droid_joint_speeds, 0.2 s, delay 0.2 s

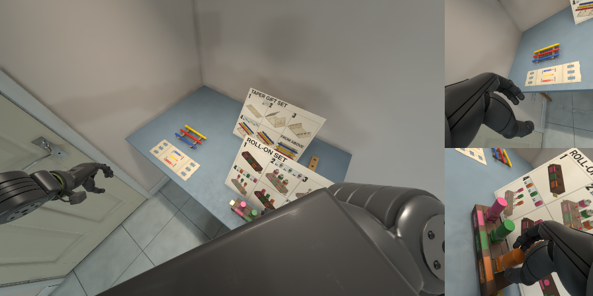R joints -61 40 -23 133 -44 -54 85, 142 -230 92, 0 0 -100, 96 -29 0, 31, tips 13 17 104, 20 61 105, 5 61 105, -8 33 55, -18 32 50. L joints 110 78 -126 135 52 -49 52, 422 242 320, 0 0 -100, -94 33 0, 36, tips 13 -15 104, 20 -63 105, 6 -63 105, -8 -34 55, -18 -32 50. Torso joints 939. Base. Camera 117 -27 758, 53 -22 -82, -38 -92 0

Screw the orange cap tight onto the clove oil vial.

[0.01, 0.00, 0.00, 0.00, 0.01, -0.02, -0.02, 0.96, 0.000, -0.006, 0.000, -0.001, 0.012, 0.000, 0.000, 0.000, 0.000, 0.000, 0.000, 0.000, 0.000, 0.000, 0.000, 0.00, 0.00, 0.00, 0.00, 0.00, 0.00, 0.00, 0.56, 0.000, 0.000, 0.000, 0.000, 0.000, 0.000, 0.000, 0.000, 0.000, 0.000, 0.000, 0.000, 0.000, 0.000, 0.000, 0.000, 0.000, 0.000, 0.00]
